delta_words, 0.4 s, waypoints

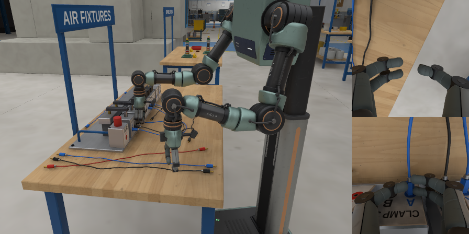R -182 549 1319, 2 100 -1, -14 0 -99, 4, tips 0 -12 130, 12 8 131, -12 11 131. L -13 501 810, -1 100 0, 18 1 -98, 23, tips 0 21 129, 12 -20 130, -12 -20 131. Base. Camera 584, 0 37 93, 100 1 0

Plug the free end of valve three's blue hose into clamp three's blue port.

R left 8 up 2 away 1 tipleft 1 close 4t500525479i500477484m500477484 L left 4 down 2 away 1 tipaway 0 close 1t500500500i500500500m500499500 B500500500
